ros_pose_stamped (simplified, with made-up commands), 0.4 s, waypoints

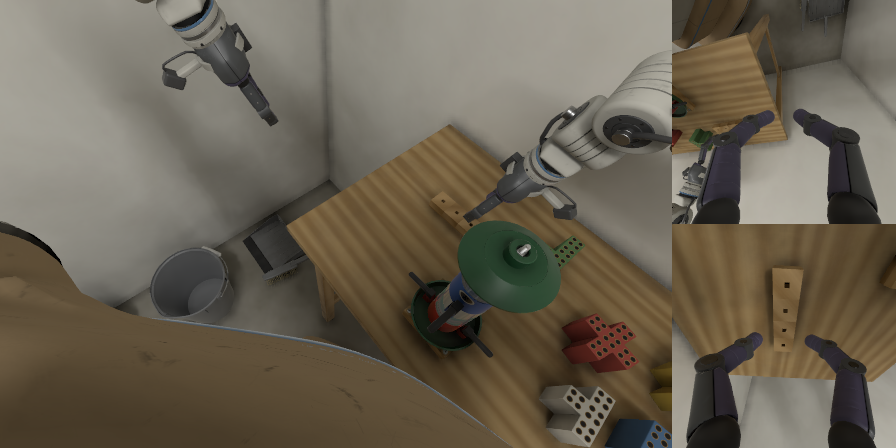R 491 -98 87, 11 21 -97, -89 46 0, 50, tips 0 -34 146, 0 33 147. L 424 302 232, 26 -22 -94, 64 77 0, 21, tips 0 19 146, 0 -19 146. Base. Head 23 60. Camera 80 28 591, 46 20 -87, 39 -92 0
right_pose: {position: {x: 0.4915, y: -0.0983, z: 0.0871}, orientation: {x: -0.514, y: 0.849, z: 0.062, w: 0.105}}
right_gripper: {position: 0.0497}
right_thumb: {thumb_x: 0.0000, thumb_y: -0.0335, thumb_z: 0.1461}
right_index: {index_x: 0.0000, index_y: 0.0327, index_z: 0.1469}
left_pose: {position: {x: 0.4239, y: 0.3016, z: 0.2323}, orientation: {x: 0.336, y: 0.926, z: -0.057, w: 0.164}}
left_gripper: {position: 0.0213}
left_thumb: {thumb_x: 0.0000, thumb_y: 0.0191, thumb_z: 0.1460}
left_index: {index_x: 0.0000, index_y: -0.0188, index_z: 0.1464}
base: {forward: 0.0000, left: 0.0000, turn_left: 0.000}
head: {pan: 0.406, tilt: 1.048}

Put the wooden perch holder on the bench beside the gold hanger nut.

right_pose: {position: {x: 0.4984, y: -0.0823, z: 0.0211}, orientation: {x: -0.511, y: 0.851, z: 0.062, w: 0.108}}
right_thumb: {thumb_x: 0.0000, thumb_y: -0.0332, thumb_z: 0.1461}
right_index: {index_x: 0.0000, index_y: 0.0331, index_z: 0.1469}
left_pose: {position: {x: 0.4239, y: 0.3014, z: 0.2322}, orientation: {x: 0.336, y: 0.926, z: -0.058, w: 0.163}}
left_thumb: {thumb_x: 0.0000, thumb_y: 0.0187, thumb_z: 0.1461}
left_index: {index_x: 0.0000, index_y: -0.0195, index_z: 0.1464}
